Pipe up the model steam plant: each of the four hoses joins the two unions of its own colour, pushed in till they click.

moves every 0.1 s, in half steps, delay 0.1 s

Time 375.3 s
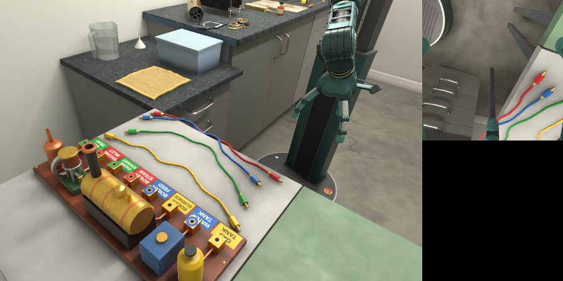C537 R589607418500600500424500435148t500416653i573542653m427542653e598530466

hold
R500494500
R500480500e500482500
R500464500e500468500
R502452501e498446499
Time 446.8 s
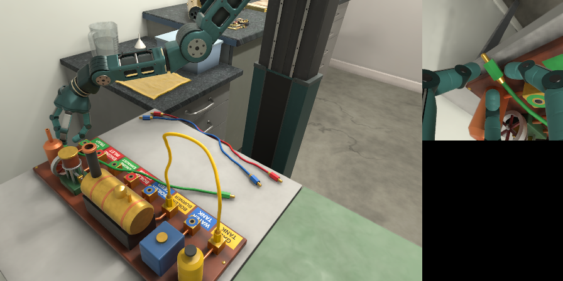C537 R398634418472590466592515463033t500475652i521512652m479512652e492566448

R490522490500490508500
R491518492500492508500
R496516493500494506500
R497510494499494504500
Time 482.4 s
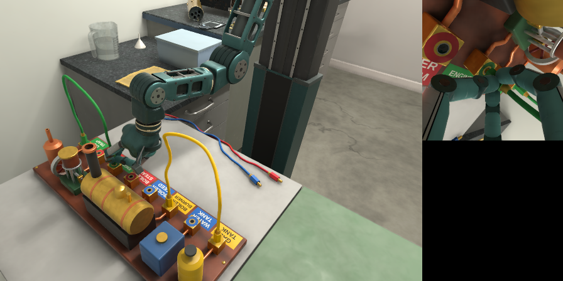C537 R444628392434573515433433531002t500499644i511507650m488507650e517576435

Rt500500501i468484473m534483470
R500504500i483494490m518493489
R499500501t500499500i500500501m500500501
R497500500i501500500m499500500
Rt500498500i501501500m499501500
R500500500t500497500i501501499m499501499
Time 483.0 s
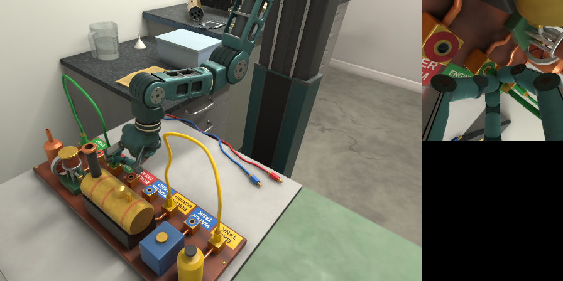C537 R444628392434574515432433531006t500499644i514508651m485508651e517576435

Rt500496500i502501499m498501499
R500496500500500494500t500487505i506504501m494503501
R497492500500500486500t500484507i508504502
R493486502500498477500t500486507i505503502
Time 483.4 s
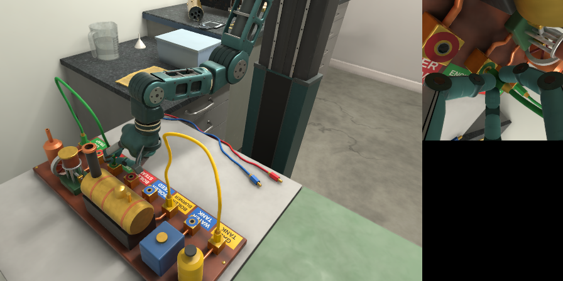C537 R444628392436575515430435531018t500489647i518510651m482511651e515575435

R490482502502498469500t500491504i502501501
R490482502502498469500t500495502
R490484502501498473500
R494490503500498483500t500498500
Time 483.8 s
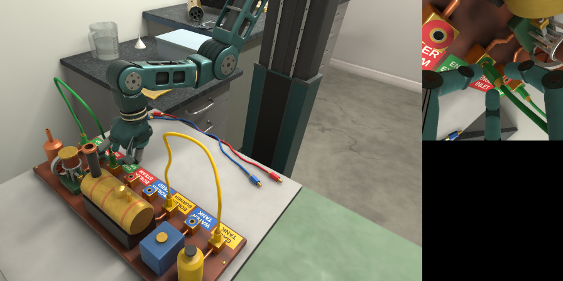C537 R443625392453587515418450529031t500477652i521512652m479512652e506569431

Rt500499500m500500501
hold
hold
Rm501499500
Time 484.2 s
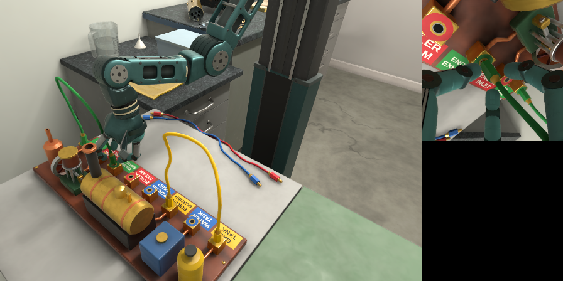C537 R442624393457589514416455529032t500476652i521512652m479512653e504568431

Rt500504500i496498500m505497500
hold
Rt500504500i496498500m505497500
Rt500504500i496498500m505497499
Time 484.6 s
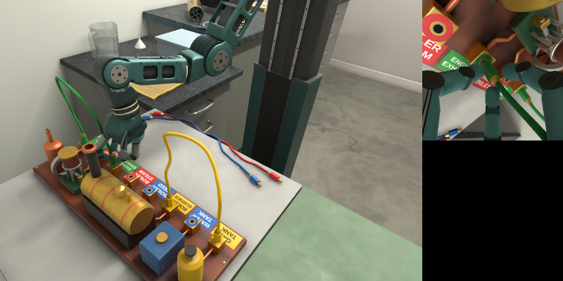C537 R442624393457589514416455529023t500480652i518510652m484509653e504568431

Rt500504500i496498500m505497499
Rt500504500i496498500m505497500
Rt500504500i496498500
Rt500504500i496498500m499500500
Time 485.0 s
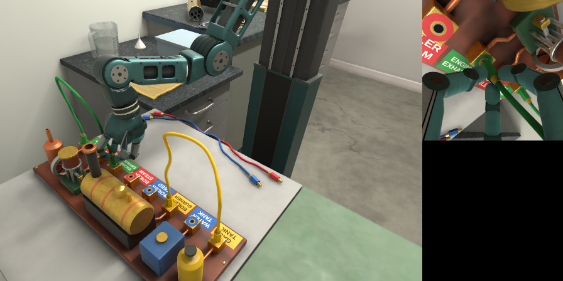C537 R442624393457589514416455529013t500485652i513508653m489507653e504568431

Rt500504500i495497500
R500502500t500504500i500500499
Rt500504500
Rt500502499i495497498m504498499
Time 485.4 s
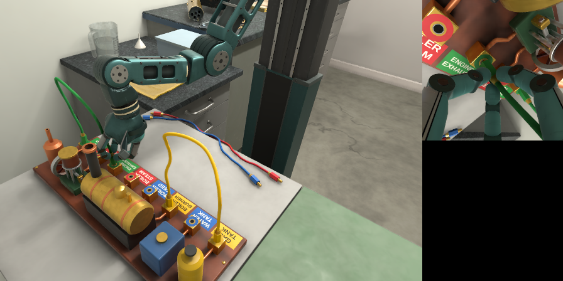C537 R443624392457589514416455529010t500489653i513507652m487507652e504568431

Rt500511493i480489489m518490489
Rt500509494i483490491m516491491
Rt500507496i487492493m512493493
Rt500507497i486492493m512493493
Rt500508496i485491491m513492492
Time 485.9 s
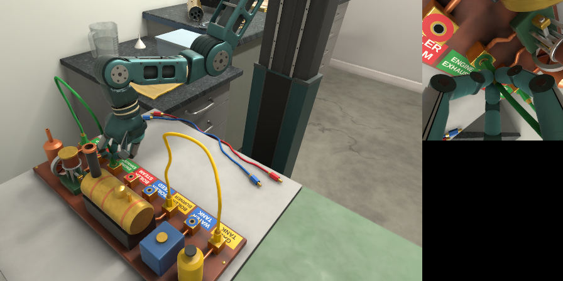C537 R443624393457589514416455529005t500492651i510506652m489506652e504568431

Ri484491490m515492491
Rt500509495i483490490m516491491
Rt500510495i482490489m517490490
Rt500511494i481489488m518490489
Ri480488487m519489488
Rt500511494
Rt500507496i485491491m513492492
R500506500t500503498i490494495m508495495
R501510501501500499500t500501499i492495496m506496496
R503516500
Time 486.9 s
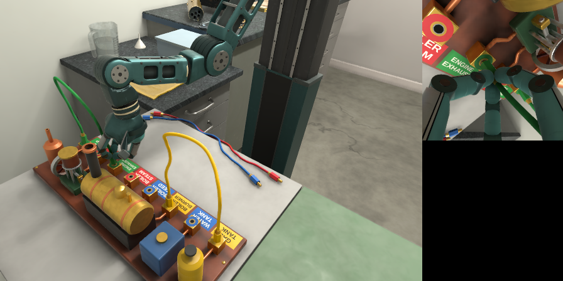C537 R443624393457589514416454529005t500492651i510506652m489507652e504568430

R503522500t500504498i490494495m509495495
R504528501501500496500i489494494m510494495
R503532503503500494500t500505498i488493494m511494495
R500530503t500502499i492496496m507496497
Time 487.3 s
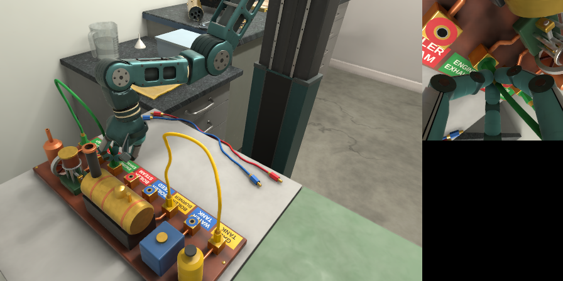C537 R443625392457589515416455529005t500492651i510506652m489506652e504568430

R500534503503500494500
hold
hold
R500524503501500496500
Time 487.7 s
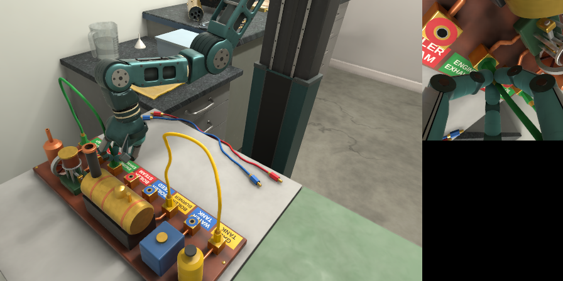C537 R443625392457589515416455529005t500492651i510506651m489506651e503567429

R500514503501500499500
R500506503500500500500
R499502501
R499500501
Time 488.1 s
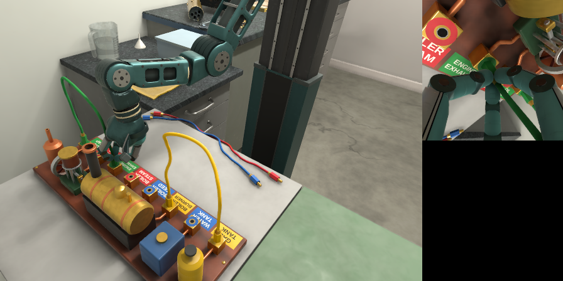C537 R443625392457589515416454529005t500492651i510506652m489506652e505569430

R499500501t500504499i491495496m508495496
Rt500505498i490494495m509495495
Ri488493494m510494494
Rt500506497i487493493m512493493
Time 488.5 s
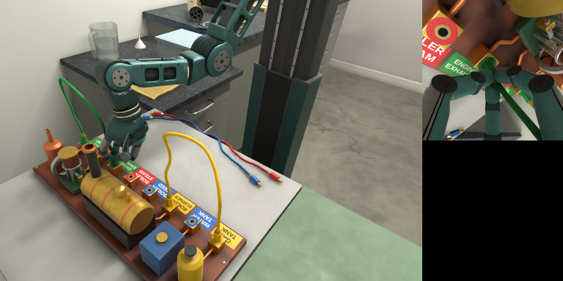C537 R443625392457589515416455529004t500493650i510506652m489506652e504568430

Ri487492493
R499500501t500503498i490494494m510494494
R499498501499500501500t500494501i499499498m501499498
R510494498494500500500t500486502i507504500m494504500
R528486497487498499500t500485502i509505500m492505500
R552480498477500495500i509505501m492505501
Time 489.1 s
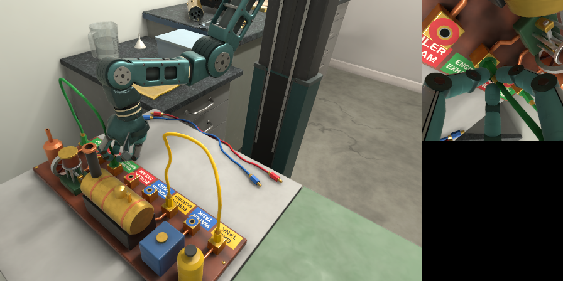C537 R446624392457590511415456530019t500481652i515508652m484509652e507571432

R571480501470506491500i505503501m496502501
R578488506471510484500t500499500
R577498507476514479500
R575506506477514475500
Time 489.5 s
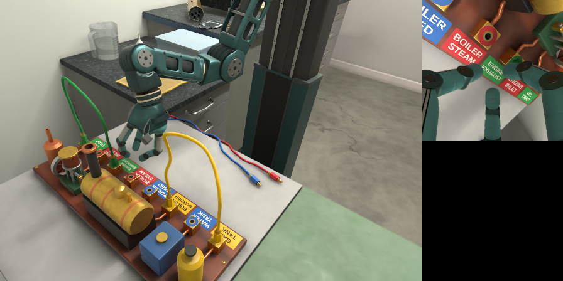C537 R462621392467594495414472543028t500478652i519511653m480511653e517578442

R578510503480512472500
R585512501482508469500
R591510501484506468500
R593508504484506468500
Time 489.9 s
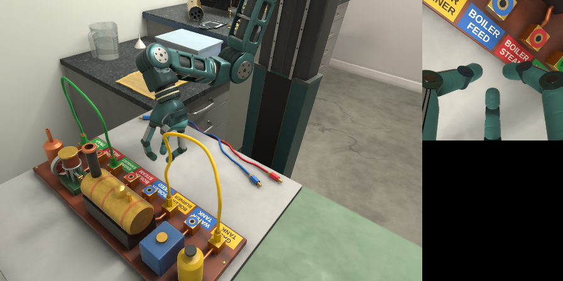C537 R480623392487598483414498551028t500478652i519511653m480511653e525581449

R593508507484506468500
R592508508485506466500
R589508508485506466500
R586508508485508466500
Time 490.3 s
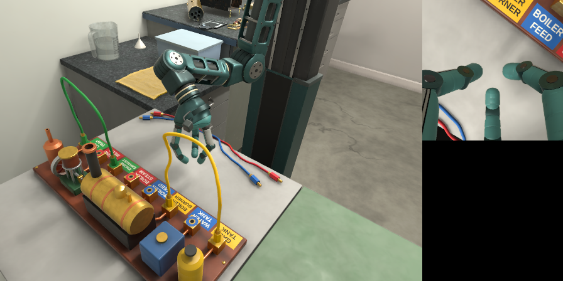C537 R500625393509596472419524554028t500478652i519511653m480511653e535584456

R586508508485508466500
R588510507484506468500
R588514507484506468500
R584520508484508468500
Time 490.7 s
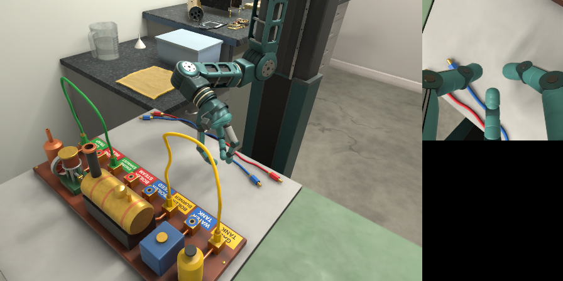C537 R520627395530587461431548554028t500478652i519511653m480511653e546584463

R577524510485508469500
R565526510485512469500
R551528510485516472500
R534528508487518476500
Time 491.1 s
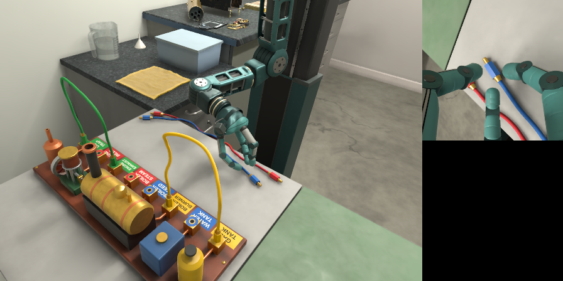C537 R534632396543574448449567553028t500478652i519511653m480511653e555583468

R519526507487518482500
R506520503490514487500
R503514500494510492500
R500508500497506497500
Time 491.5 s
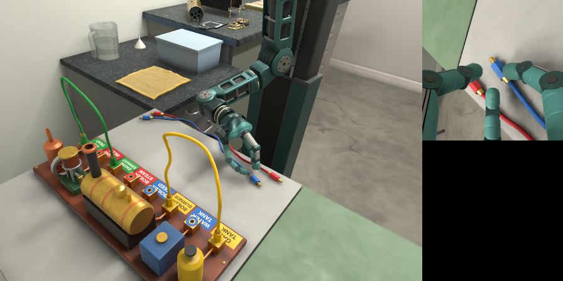C537 R537636397545565438462576552028t500478652i519511653m480511653e557583469

hold
hold
R506500494
R511504488
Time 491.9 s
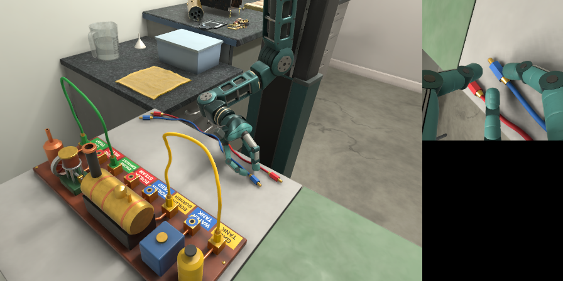C537 R537636397544565438462576553028t500478652i519511653m480511653e558583469

R512510487
R511516488
R507518490500498500500
R503516494
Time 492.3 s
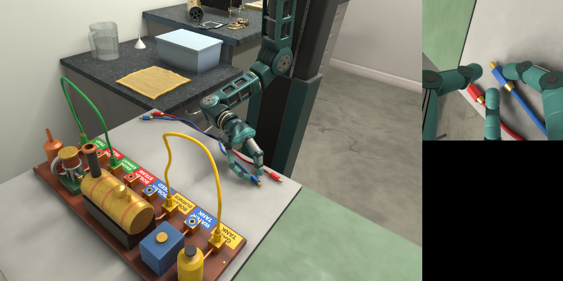C537 R540639394544565438462576552028t500478652i519511653m480511653e556583470

R500512497
R500508500
hold
hold
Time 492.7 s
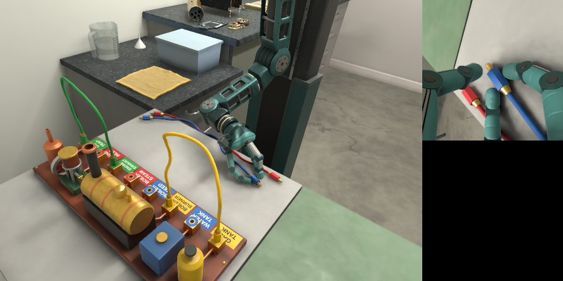C537 R540641394545565438462576552028t500478652i519511653m481511653e555583469

R500502500t500502500i497498500m503498500
Rt500508500i492495500m508496500
Ri494497499m505497499
R499502499t500507497i489494495m510494495
Rt500514491i478487485m522487485
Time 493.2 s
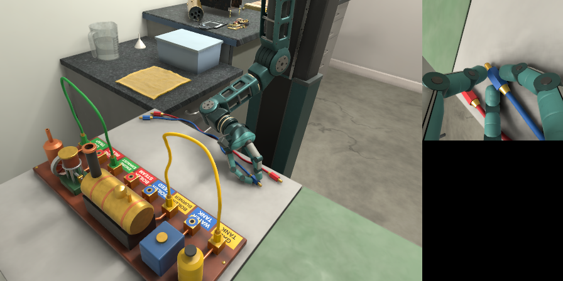C537 R540641394545565438462576552016t500486652i515509653m485509653e555583469

Rt500522485i467481473m533481473
Rt500520486i466480470m534480470
Rt500509493m533481471
Rt500505498m533481472
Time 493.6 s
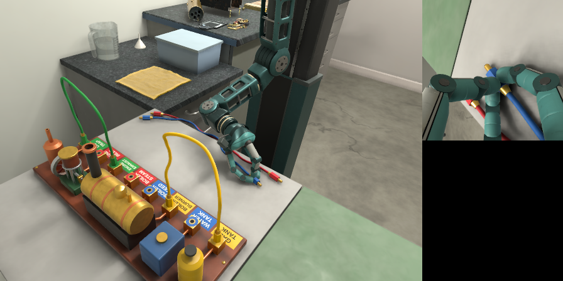C537 R539641394545565438462576552003t500502641i512507651m488507650e555583469

Rt500503499
hold
R500500500
R500496500m532482472
R500490500m532482472
R500482500i467482472m533482472
R501476501i467482472m533482472
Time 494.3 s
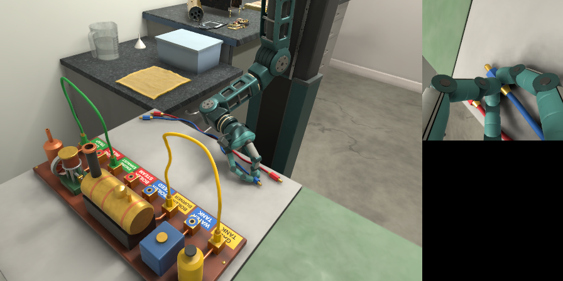C537 R539640394545565438462576552003t500502641i512507651m488507650e556583469

R501476501t500502499i467482471m533482472
R500478500499500499500i467483471m533483472
Ri467483471m533483471
R500496500i467483471m533483471
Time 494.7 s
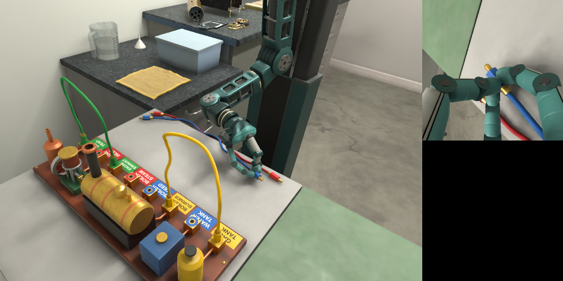C537 R540635394545564438462577552003t500502641i512507651m488507650e557582470

Ri467483471m533483471
Rt500502500i467483471m533483472
R500500500501500501500i467483471m533483472
R499496499503494506500i467483471m533483471
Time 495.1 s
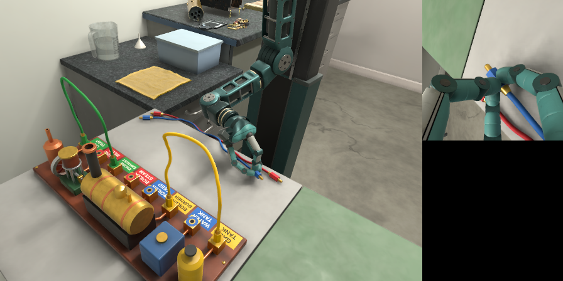C537 R540635394545565438462576552003t500502641i512507651m488507650e558582470

R499492496506488511500i466483471m534483471
R494486494507482518500t500501500i466483471m534483471
R490482490510478524500i466483471m534483471
R483478483512476528500i466483471m534483471
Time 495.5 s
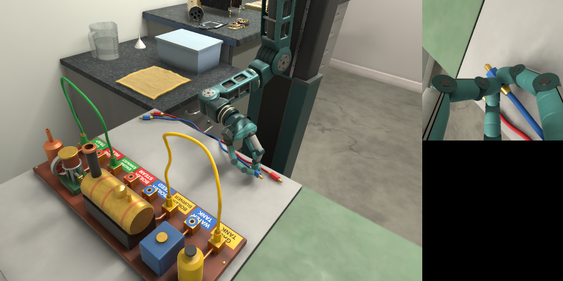C537 R538632393543573447447568551003t500502641i512507651m488507650e555583470

R477478478512478528500i466484470m534484471
R474480472512480528500i466484470m534484471
R471482467510480530500i466484470m534484471
R468484461509480531500i466484470m534484470
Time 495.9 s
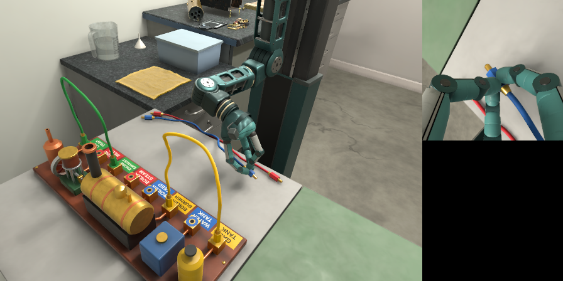C537 R533629388533586460426550546003t500502641i512507651m488507650e547584466

R467486460509482531500i466484470m534484470
R468488458512482531500t500500501i466484470m534484471
R467492457511484532500i466484470m535484471
R467494457511484532500i465484470m535484471
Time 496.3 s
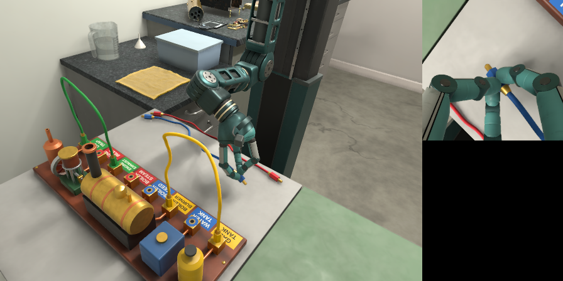C537 R525626379516594471412527538003t500502642i512507651m488507650e539584456

R467492457509482531500i465484469m535484470
R467490454509482531500i465484469m535484470
R467490454511484532500i465484469m535484470
R465492455511484532500i465484470m535484470
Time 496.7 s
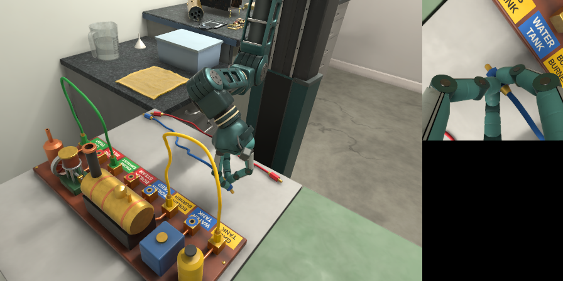C537 R517625370497598479404503528003t500502642i512507651m488507650e533582444

R467494457511484532500i465484469m535484470
R469494457511484532500t500500501i465484469m535484470
R471494458512484531500i465484469m535484470
R471494461512482531500i465484469m535484469
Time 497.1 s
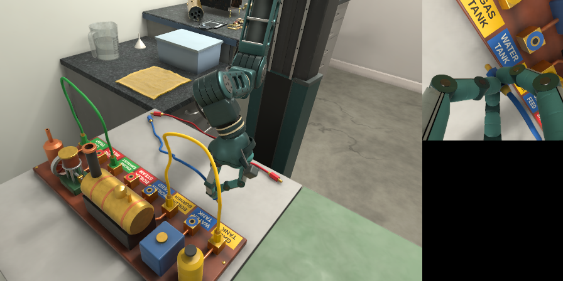C537 R510624361476596485404479515003t500501642i512507651m488507650e531578432

R471494461511482532500t500499501i465484469m535484469
R474496464511484532500i465484468m535484469
R475496465511484532500i465484468m535484469
R481498471511484532500i465484468m535484469
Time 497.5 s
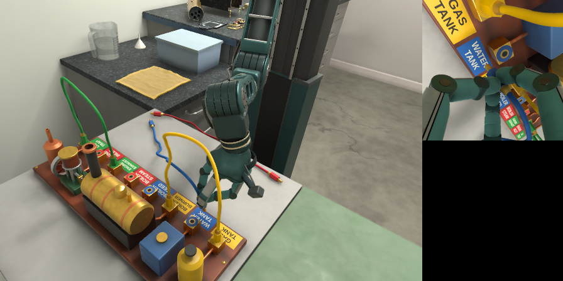C537 R504623353456589489410456501003t500501642i512507650m488507650e532574422

R484502476512484531500i465484468m535484469
R490506485510484527500t500499502i464484469m536484469
R493506490509486522500i464484469m536484469
R496506496506490517500i464484468m536484469
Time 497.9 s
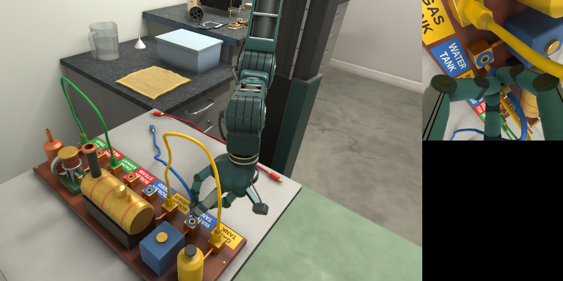C537 R500623349440579489422439487003t500501642i512507651m488507650e534572418

R499502496504494513500i464484468m536484469
Ri464484468m536484469
R500500500i464484468m536484469
Ri464484468m536484469
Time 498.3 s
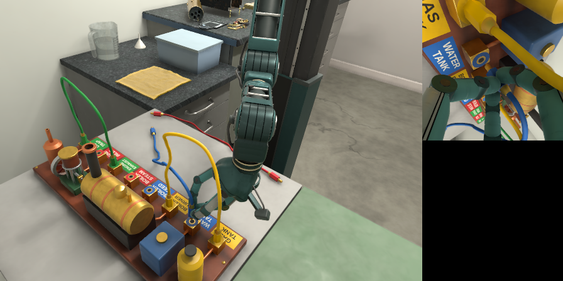C537 R500624348436576489426435484002t500501643i512507651m488507650e535571417

Ri464484468m536484469
Ri464484468m536485468
R501506501t500499501i464484468m536485468
R501510501500500497500i464484467m536485468
R503510500i464484467m536485468
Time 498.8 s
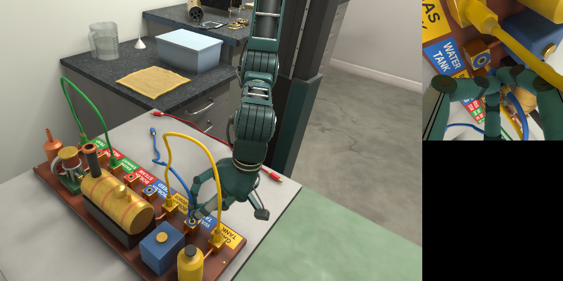C537 R500625349437577489425436484002t500501642i512507650m488507650e535571417

R501508501500500497500i464484467m536485468
R501510501i464484467m536485468
R501512501i464484467m536485468
R500514500t500498502i464484468m536485468
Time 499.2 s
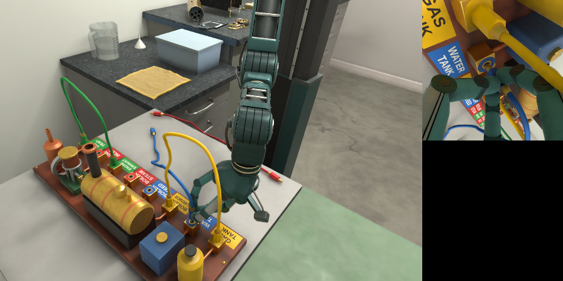C537 R501627349438577489424437484002t500501642i512507650m488507650e535571417

R500514500i464484467m536485468
Ri464484467m536485468
R501512501i464485467m536485468
Ri464485467m536485468
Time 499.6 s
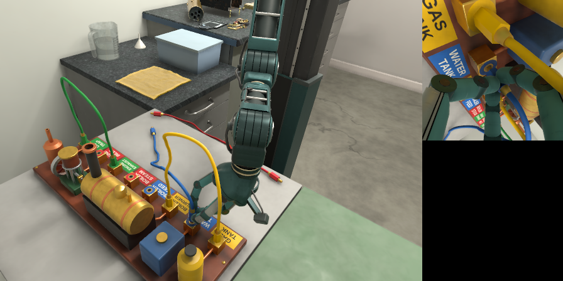C537 R501628349437577489425436484002t500500643i512507650m488507650e535571417

Rt500499501i464485467m536485468
Ri464485468m536485468
Ri464485468m536485468
Ri471486478m529486478
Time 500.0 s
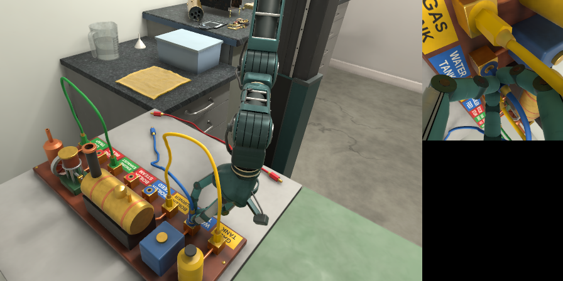C537 R500628349437577489425436484002t500500643i512507650m488507650e535571417

R501502501i489495494m511496494
R501498501t500499500i501500500m499500500
Rt500498500
Rt500498500i501500500m499501500
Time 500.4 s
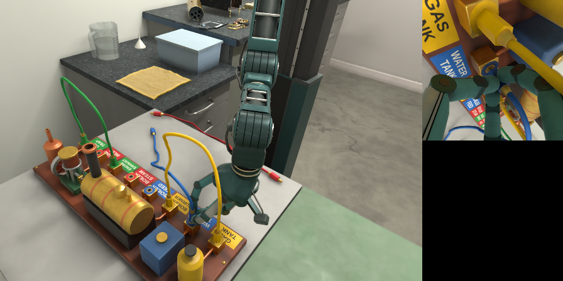C537 R501628349438577489424437484006t500499643i514508651m486508651e535572417

Rt500497500i501501499m499501499
R499498501499500499500t500491503i504502500m496502500
R497496500500500494500t500486506i506504501m493504501
R497494500501500490500t500485507
